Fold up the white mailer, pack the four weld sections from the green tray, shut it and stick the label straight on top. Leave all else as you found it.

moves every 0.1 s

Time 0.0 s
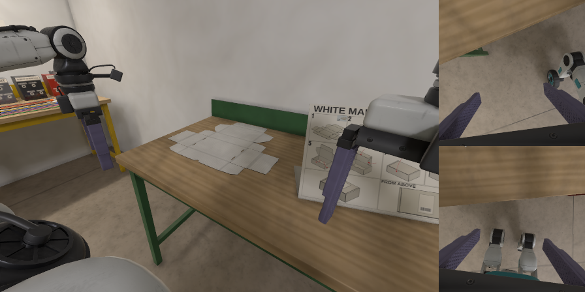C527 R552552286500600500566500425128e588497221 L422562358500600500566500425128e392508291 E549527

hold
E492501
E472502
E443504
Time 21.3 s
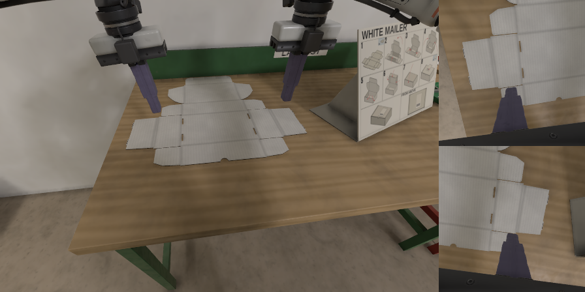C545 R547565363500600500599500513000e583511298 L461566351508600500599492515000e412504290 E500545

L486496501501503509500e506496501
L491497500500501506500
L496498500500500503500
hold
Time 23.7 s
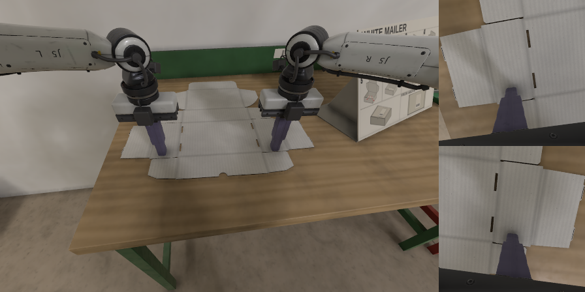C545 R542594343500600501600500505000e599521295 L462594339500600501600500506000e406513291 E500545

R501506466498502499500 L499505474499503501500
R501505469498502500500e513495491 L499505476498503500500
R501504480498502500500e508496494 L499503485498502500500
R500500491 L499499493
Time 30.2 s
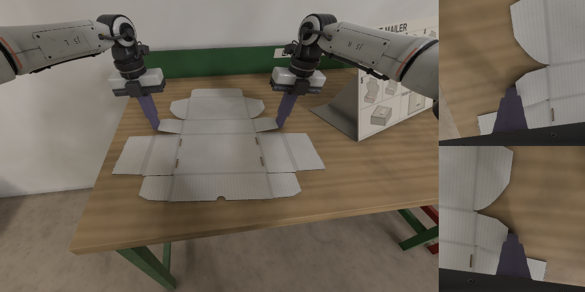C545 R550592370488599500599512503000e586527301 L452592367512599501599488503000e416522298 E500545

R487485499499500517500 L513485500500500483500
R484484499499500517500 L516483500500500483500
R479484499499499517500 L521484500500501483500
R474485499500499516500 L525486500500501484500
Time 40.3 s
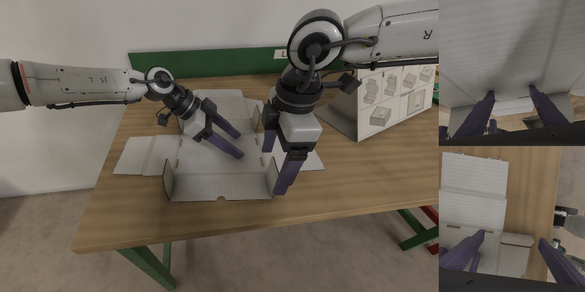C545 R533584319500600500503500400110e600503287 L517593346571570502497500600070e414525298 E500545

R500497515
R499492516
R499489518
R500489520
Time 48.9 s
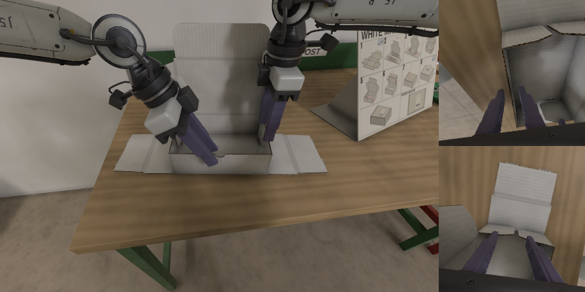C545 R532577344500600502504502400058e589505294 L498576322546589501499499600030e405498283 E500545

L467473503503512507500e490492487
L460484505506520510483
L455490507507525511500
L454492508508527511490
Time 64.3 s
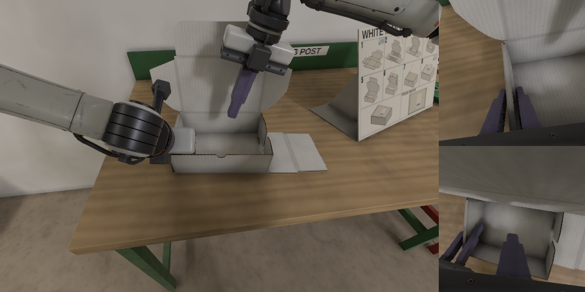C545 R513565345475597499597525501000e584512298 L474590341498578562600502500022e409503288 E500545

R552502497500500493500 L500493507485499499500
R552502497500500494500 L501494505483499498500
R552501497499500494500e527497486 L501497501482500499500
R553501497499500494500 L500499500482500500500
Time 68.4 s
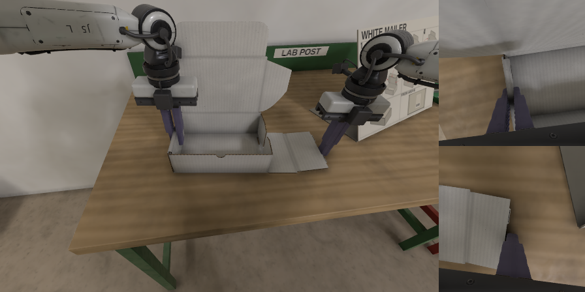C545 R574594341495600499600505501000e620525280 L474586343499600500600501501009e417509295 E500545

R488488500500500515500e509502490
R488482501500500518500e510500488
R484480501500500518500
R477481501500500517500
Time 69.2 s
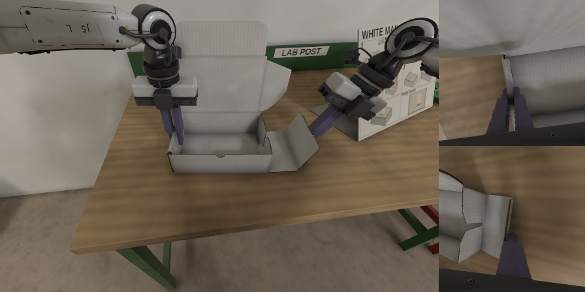C545 R557585341459591503591541501000e623528276 L474586343499600500600501501009e417509295 E500545

R489486501512507505535
R490479501514507505500
R485479501515507504539
R479483501515508504500
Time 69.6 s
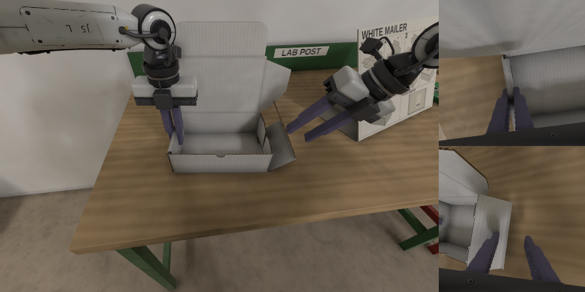C545 R551576342455585528588547500051e630528267 L474586343499600500600501501009e417509295 E500545

R474489501514508504506
R469495501513507502500e501497499
R466499500513506500500e494494509
R467502499512506497500e489492517
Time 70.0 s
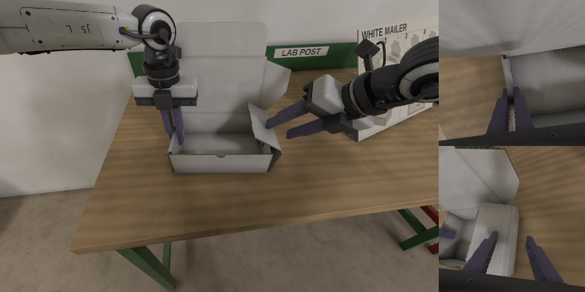C545 R538574342458575551587548500057e630526266 L474586343500600500600500501009e417509295 E500545

R471504500510505493497
R477506501509504489500
R482505502508504488500
R490502502505503493500
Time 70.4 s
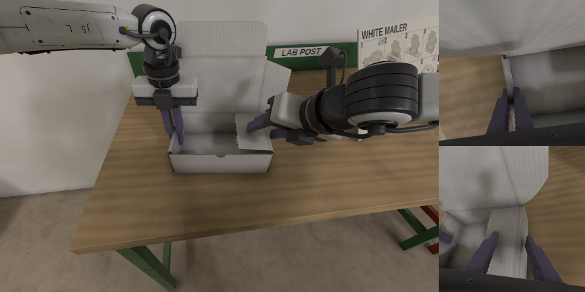C545 R528575342472572564593535500054e620522279 L474586343499600500600501501009e417509295 E500545

hold
R500502501
hold
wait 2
R500507501499500492500
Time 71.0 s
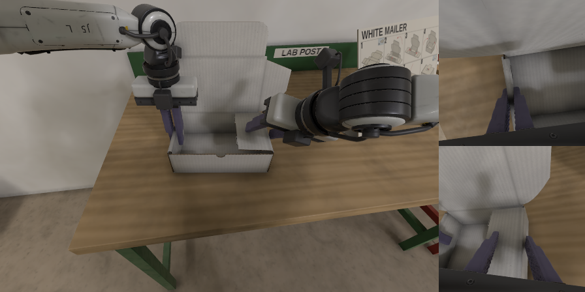C545 R528575342473572564594535500054e619522280 L474586343499600500600501501009e417509295 E500545

R500512501499500484500
R501515501499500481500
R503516501500500482495
R504517501500500484500
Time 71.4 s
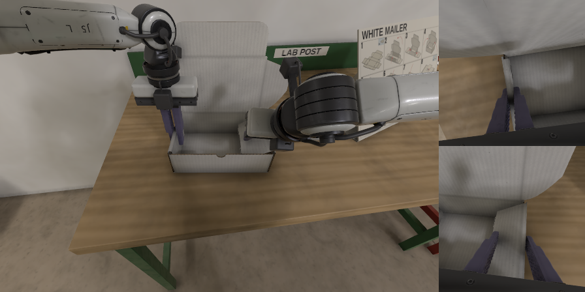C545 R528581342494576564600507500054e607518289 L474586343500600500600500501009e417509295 E500545

R505518500500500486488 L501503500500500500521
R505516500500500489500 L501502500
R504514500499500492483 L501501500
R503512500499500496500
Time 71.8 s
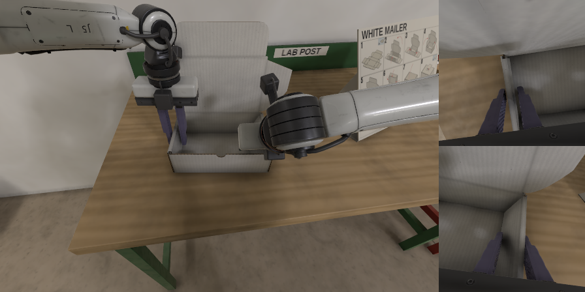C545 R530587342505577564600492501038e599517294 L474586342499600500600501501030e417509295 E500545

R503511500499500498495 L500497500
R503507500500500499497 L501479500e502488496
R503506500500500500490 L503462500500500499497e504481493
R505506500499501501490 L514461500501500497500
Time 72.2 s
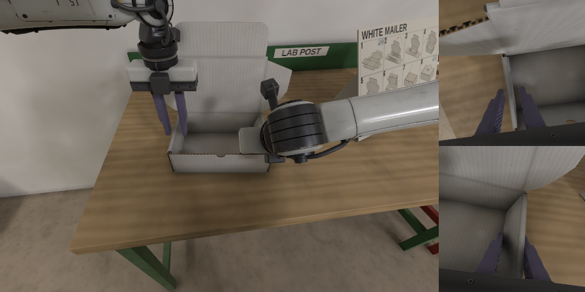C545 R531589342505576564600493501035e600518294 L475575343501600500600499501030e418504293 E500545

R506506500499501501490 L527468500502501494500
R504503500499500501490 L538479499502501491500
R504504499499500501490 L544488500503501489500
R504504500499500501490 L546495502503501489489
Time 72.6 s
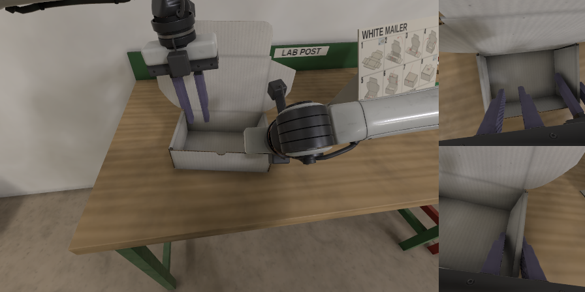C545 R532589342502576565600496501026e603519292 L493567342515599504599486499017e423502293 E500545

R505504500499500501490 L547497505503501489484e515503506
R504503500499501501490 L547499508503500489500e517505506
R502502500499501501500e502498498 L547500510503500488497e517508507
R500502500499499501491 L547503511503501488500
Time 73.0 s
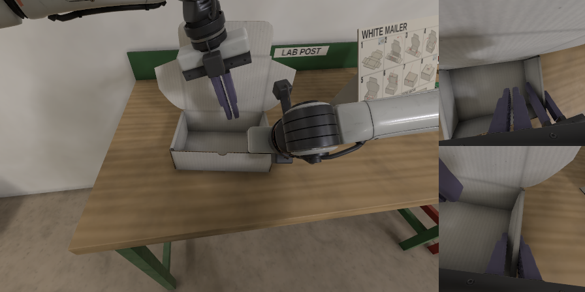C545 R533590342501577564600499500017e605519291 L514566346531595508595469498006e431504296 E500545

R500502500499499500491 L546507510504501488494
R500502500500499500491 L544514506504501488500
R499502500500499500493 L539517503503501489500
R500501500500500500495 L524512501502500493500
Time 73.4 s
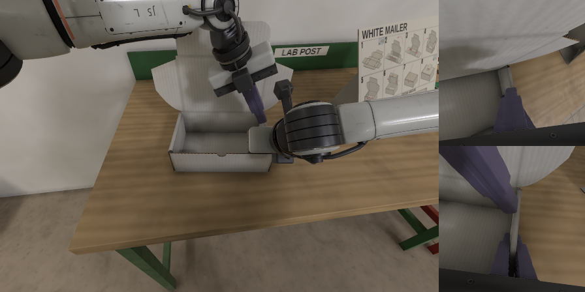C545 R533590342501577564600499500009e605519290 L532572348546588511589455495000e437512300 E500545

R500501500500500499495 L508505501
hold
hold
hold
hold
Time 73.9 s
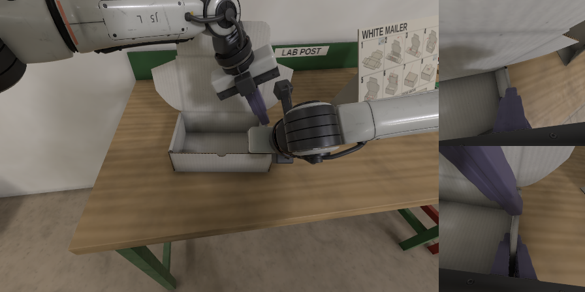C545 R533590342501577564600499500009e605519291 L532573348547588512589454495000e437512300 E500545

R500501500500500500508 L499506500
L498512500
L498515500
R500502500 L497518501
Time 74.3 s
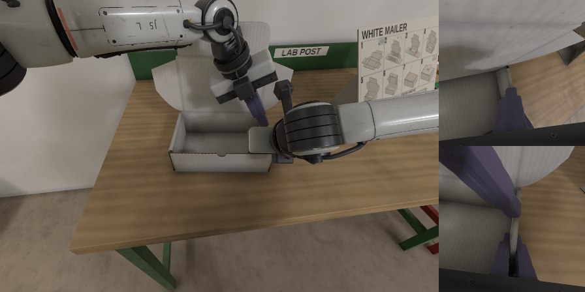C545 R533590342501577564600499500009e605520291 L532575349548587513588453494000e436514301 E500545

R499503500500499499508 L496523500
R499504500 L496528500
R499504500 L496528500
R500504500499500500500
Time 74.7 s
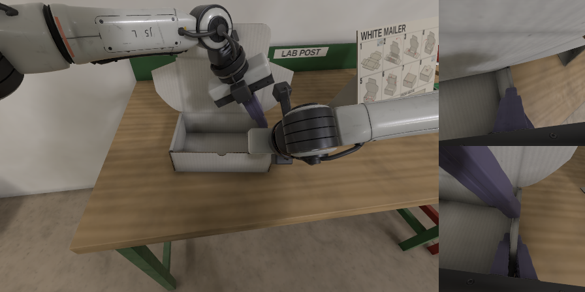C545 R533591343501577564600498500010e605520292 L532575349551585514586450494000e434515302 E500545

hold
hold
R500502500500499500512 L495507500498501507500e510493499
R500501500 L490489500497500509500
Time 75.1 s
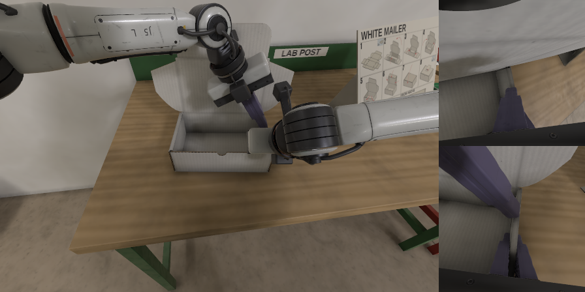C545 R533590342501577564600499500010e605520291 L531576348548587511588452495000e435515301 E500545

L479476499496499509500
L464474497493500511510
R499499501500500500500 L455484497492500513507
L453492496494499513513
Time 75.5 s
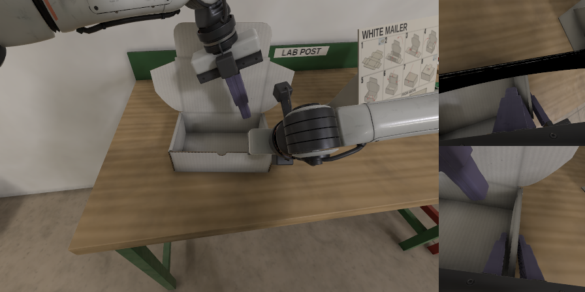C545 R533591342501577564600499501022e605520291 L517567347534594503594466499006e435508298 E500545

L451496496496499512500
R500498500499500500500 L450499495498500512513e484488493
R500496502492500501500 L451500495499500512500
R500492503486500501500 L452501495499500512509
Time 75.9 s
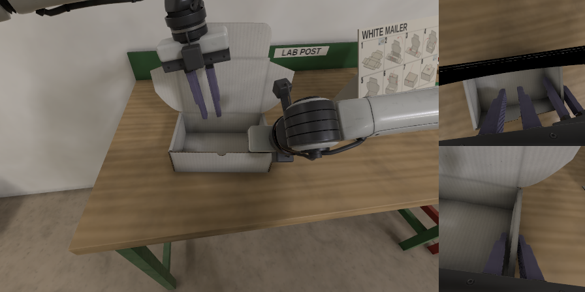C545 R533590342500580560600499501022e605519290 L495566345517599500599483501023e427504295 E500545

R499493502483500501500 L452504496500500512500
R499497501482500501500 L454507496500500511500
R500498500482500500500 L466520497500500508500
R500499500482500500500 L480533498499500505494e491508500
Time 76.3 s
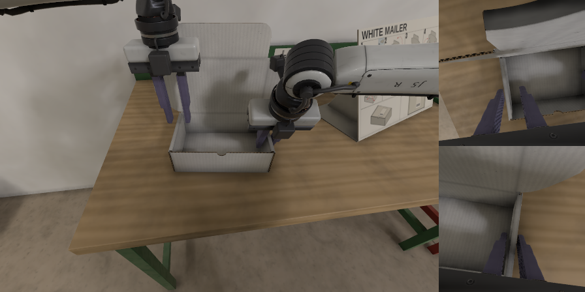C545 R533588343500593536600500501022e603517291 L476570343502600500600498501032e419503293 E500545

R500499500482500500500 L491540499e496511503
R500498500482500500500 L498538500500500501490
R500498500482500500500 L500526500
R500499500483500500500 L500512500500500500485
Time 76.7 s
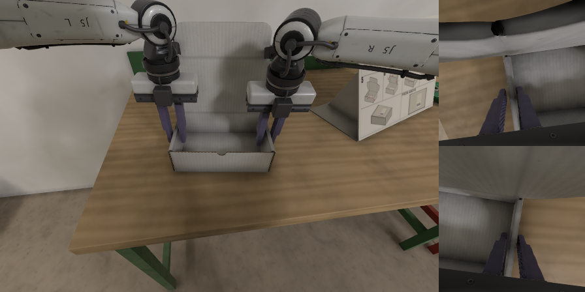C545 R533586343500600508600500501022e596518295 L474585343499600499600501501022e418508294 E500545

R499499500490500500500 L501504500
L500503499
R501501500
R501501500501501500485 L500503499500500500497
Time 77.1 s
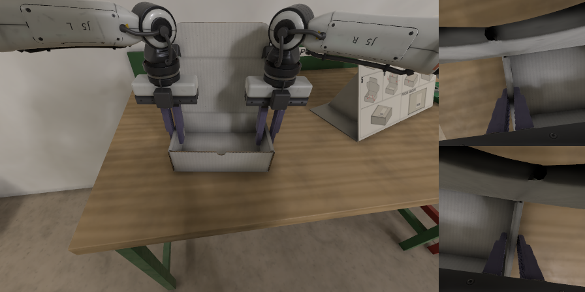C545 R533586342500600499600500501022e592519297 L474586343500600500600500501009e418508295 E500545

R500501501
R500501501500500500500
hold
R500501500
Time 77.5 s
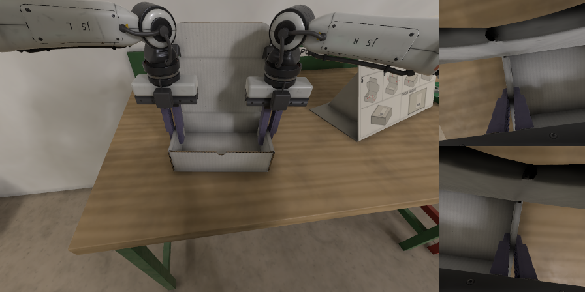C545 R533586343500600500600500500009e593519297 L474586343500600500600500501009e418508295 E500545

hold
hold
R500502500500500500497
R500503500
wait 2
R500502500 L500502499
R500498500e500493500 L500497499e500495500
R500491500e500486500 L500491499e500488500
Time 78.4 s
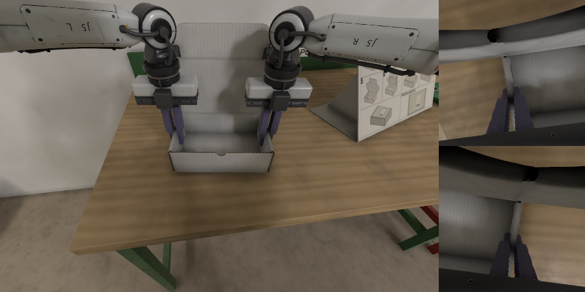C545 R533587342500600499600500500009e593519297 L474586343500600499600500501009e418509294 E500545

R500483500e500482500 L500483500e500482500
R500478500e500479500 L500478500e501479500
R500474500e499477500 L500473500e501477499
R500477500e499479500 L501477500e501480500
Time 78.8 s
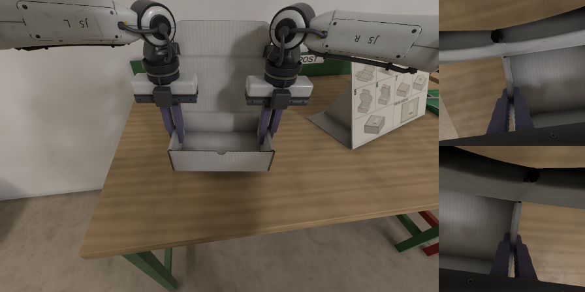C545 R533586343499600499600501500009e592518297 L474585343500600500600500501009e418508294 E500545

R500481500e500481500 L501481500e501481501
R500480500e500480500 L500480500e500480500
R500480500e499480500 L500480500e500480500
R500481500e499481500 L500482500e500481500
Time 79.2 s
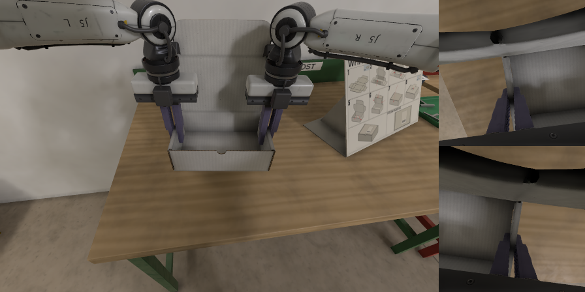C545 R533586343499600500600501500009e593519297 L474585343500600500600500501009e418509294 E500545

R500481500e499482500 L500482500e500481500
R500482500e499482500 L500482500e500482500
R500483500e500483500 L500482500e500483500
R500483500e500483501 L500483500e500483501
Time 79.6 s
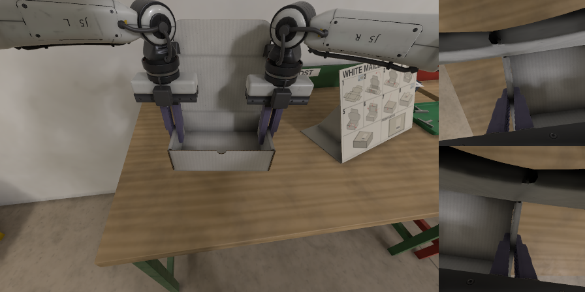C545 R533585343499600500600501500009e593518297 L474584343500600500600500501009e418509294 E500545

R500481500e499481501 L500481500e500480500
R500481500e499480500 L500481500e501480500
R500482500e499482500 L500482500e501482500
R500483500e499483500 L500483500e500483500
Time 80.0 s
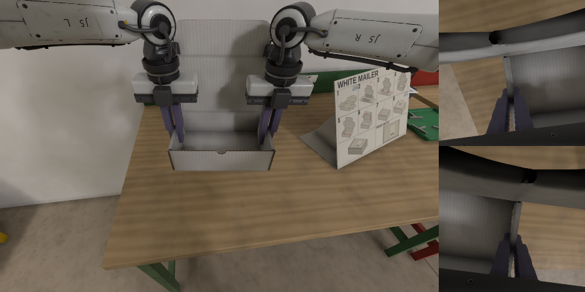C545 R533585343499600499600501500009e593518297 L474585343500600500600500501009e418509294 E500545

R500484500e499483501 L500484500e500483501
R500483500e500482501 L500484500e500482501
R500486500e500482501 L500486500e500482501
R500491500e500488501 L500491500e501488501
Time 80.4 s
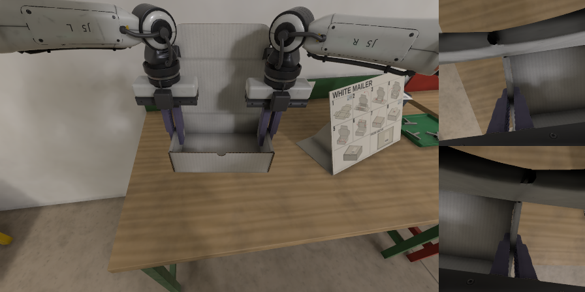C545 R533587343500600500600500500009e593519297 L474587343500600500600500501009e418509295 E500545

hold
hold
R500499500
hold
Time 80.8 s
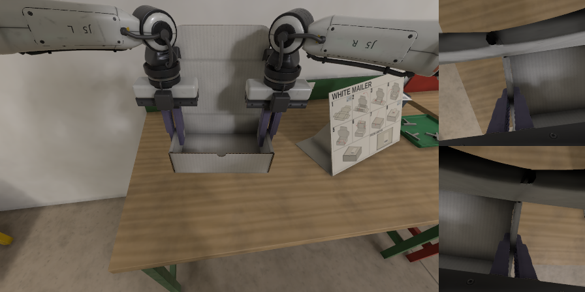C545 R533588343500600499600500500009e593519297 L474587343500600500600500501009e418509295 E500545

hold
L500499500
B500500496
B500500489
B500500482
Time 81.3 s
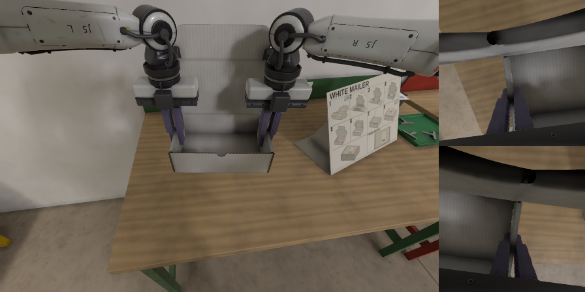C545 R533587343500600499600500500009e593519296 L474587343500600500600500501009e418509295 E500545

B501500475
L501500500 B501500468
B501500461
R501500499 B501500455
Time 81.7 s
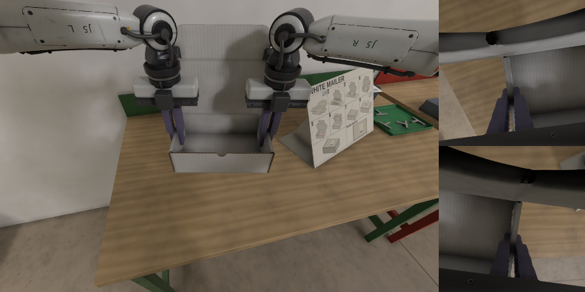C545 R533588343500600499600500500009e593519297 L474587343500600500600500501009e418509295 E500545

B501500449
B501500444
L501499500 B501500439
B501500434
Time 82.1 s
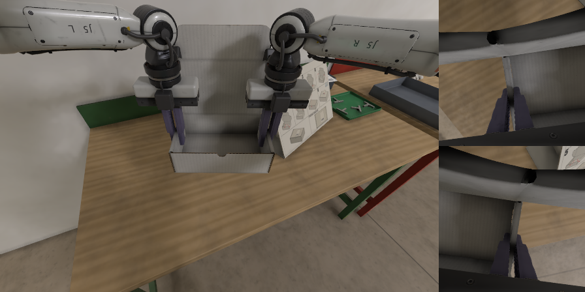C545 R533588342499600499600501500009e593519297 L474587343500600500600500500009e418509295 E500545

B501500430
B502500427
R500499500 B502500424
B501500422
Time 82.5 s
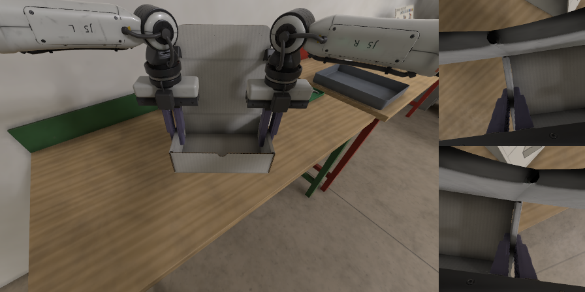C545 R533588342499600499600501500009e596519294 L474587343499600500600501500009e421509297 E500545

L501500500 B501500420
B502500419
B502500418
R500500500 B502499418
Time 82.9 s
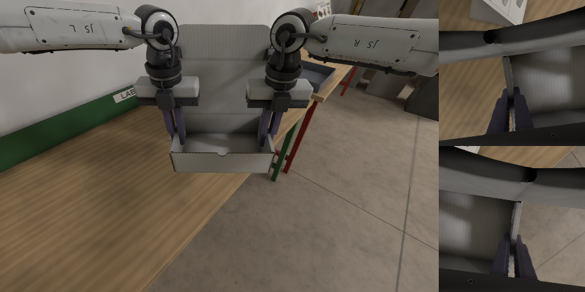C545 R533587342500600499600500500009e593519297 L475587343499600499600501500009e418509295 E500545

B502499419
B501500421
B501500423
B501500426
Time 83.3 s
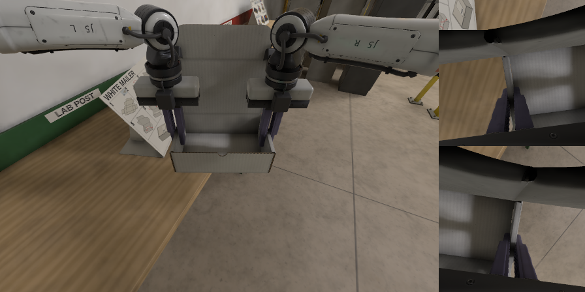C545 R533587342499600499600501500009e593519297 L475587343499600499600501500009e418509295 E500545

B502500429
B502500433
R499500500 L499500500 B501500437
B501500442
